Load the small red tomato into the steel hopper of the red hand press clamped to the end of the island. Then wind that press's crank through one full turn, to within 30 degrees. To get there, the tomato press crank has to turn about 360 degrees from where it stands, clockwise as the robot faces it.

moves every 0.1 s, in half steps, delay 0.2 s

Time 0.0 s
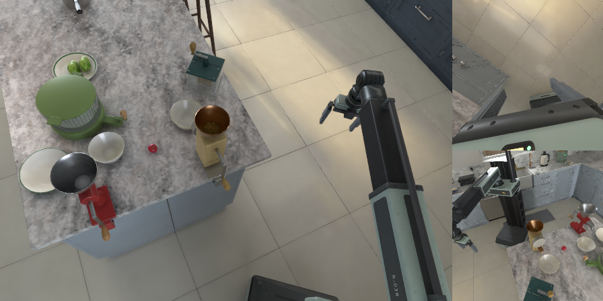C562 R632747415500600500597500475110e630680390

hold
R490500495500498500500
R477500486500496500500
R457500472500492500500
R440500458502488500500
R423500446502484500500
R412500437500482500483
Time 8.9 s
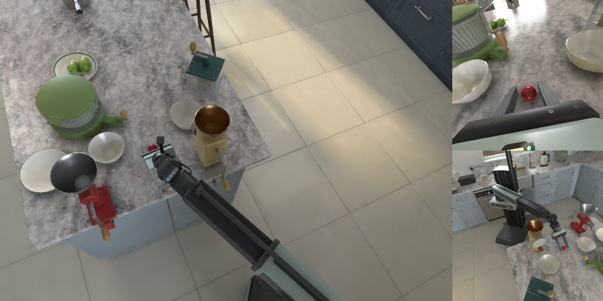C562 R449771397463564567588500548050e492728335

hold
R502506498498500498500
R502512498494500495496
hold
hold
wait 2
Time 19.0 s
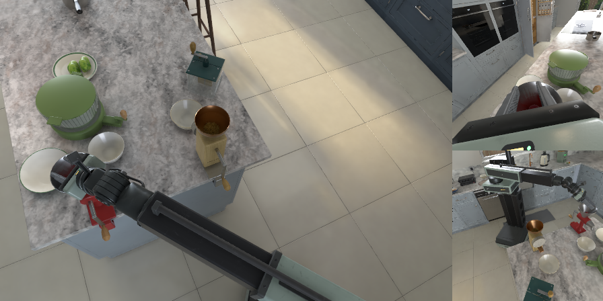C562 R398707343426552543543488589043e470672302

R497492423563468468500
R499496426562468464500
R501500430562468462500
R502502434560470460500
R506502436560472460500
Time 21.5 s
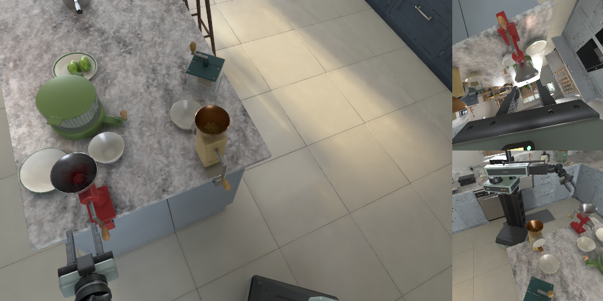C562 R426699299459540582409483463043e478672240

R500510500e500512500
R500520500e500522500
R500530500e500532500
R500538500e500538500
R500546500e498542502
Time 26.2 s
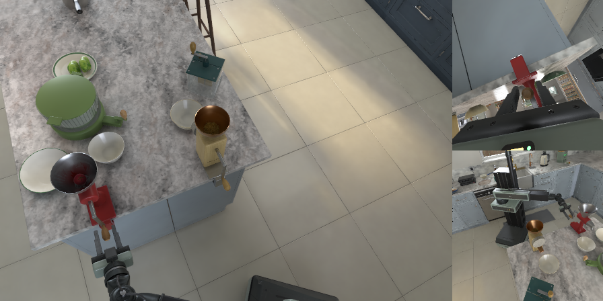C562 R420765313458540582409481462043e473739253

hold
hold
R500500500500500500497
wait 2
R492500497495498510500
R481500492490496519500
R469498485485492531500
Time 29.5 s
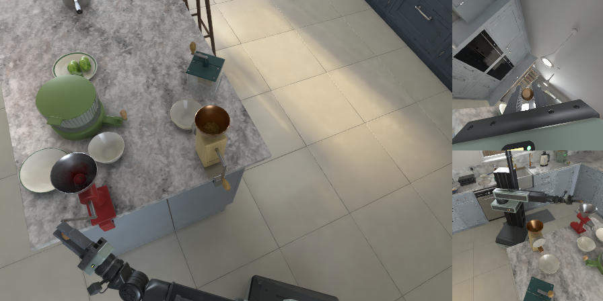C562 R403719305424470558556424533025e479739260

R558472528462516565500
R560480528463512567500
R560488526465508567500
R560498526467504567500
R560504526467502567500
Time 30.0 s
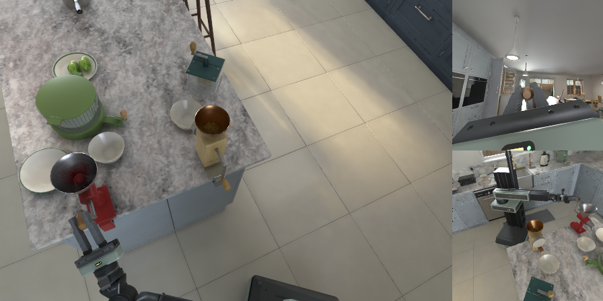C562 R417713312455461580589480541025e473739253

R558512526467500567500
R556520524467500569500
R554528523467500569500
R550536521467500569500
R546546521467500569500
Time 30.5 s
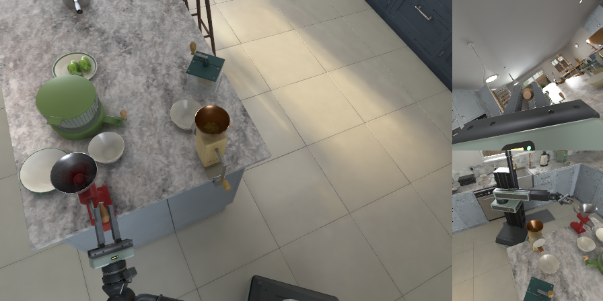C562 R432716319478465591581546537025e471739252

R538552518467500567500
R533558513467500567500
R525564510467502567500
R517566508467502569500
R508570503467502569500
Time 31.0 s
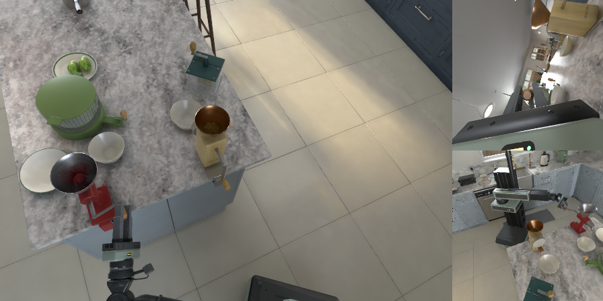C562 R442728323494484599536592517025e471739252

R500572500467500567500
R490572495467500567500
R481570490467500567500
R473566487467500567500
R464562482469498567500
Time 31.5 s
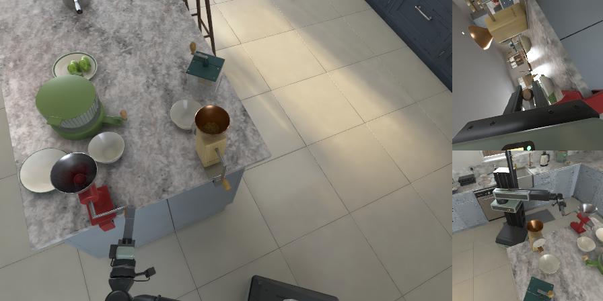C562 R444746324498510599475596489025e470739252

R456556480469498569500
R450550477469498569500
R444542474469498567500
R440534472469496567500
R440524472472496566500
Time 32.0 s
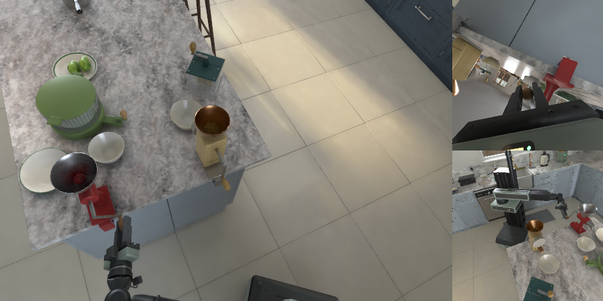C562 R435760320484532594425557468025e470739252

R444514474474496558500
R452506477479498546500
R466502483485498535500
R477500488490498521500
R490498495495498510500
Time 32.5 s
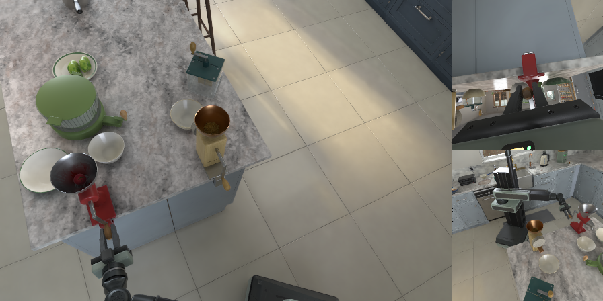C562 R421765314465539585408505460025e470739251

R496498498
hold
hold
R500498500500500500500
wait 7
R500500500500500500520
hold
hold
hold
hold
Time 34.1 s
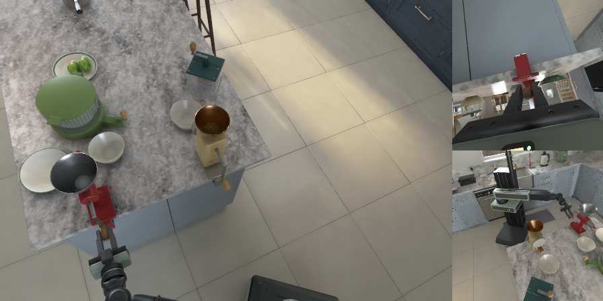C562 R419765313462539584409497459025e470739251

hold
R502500498
R505500490
R508500481
R516500463
R523500448
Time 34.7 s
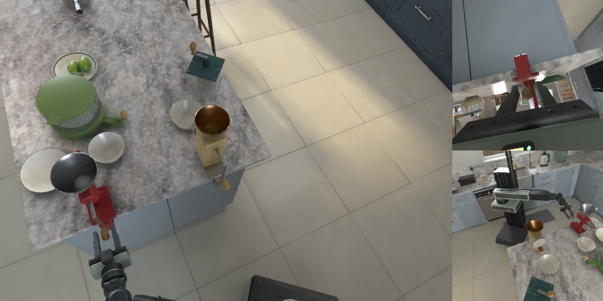C562 R420765312462539584409497459045e470739251

R528500442
R526502444
R520502458
R513500471
R505500486
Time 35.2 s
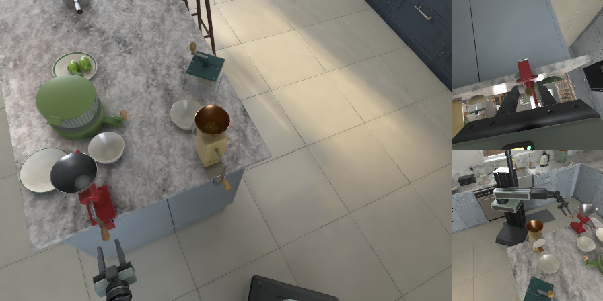C562 R425765300462539584409497459045e476739240

hold
hold
hold
hold
hold
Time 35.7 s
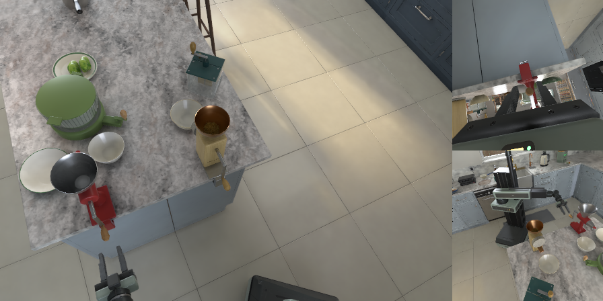C562 R427765296462539584409497459045e478739236

hold
hold
hold
hold
hold
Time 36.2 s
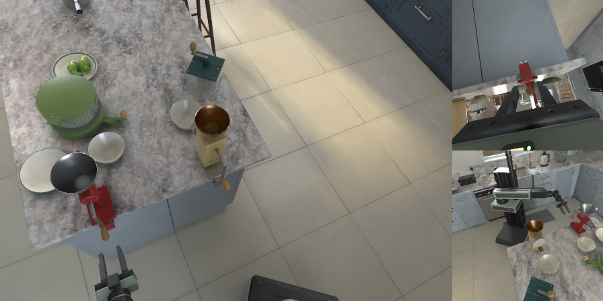C562 R427765296462539584409497459045e478739237

done
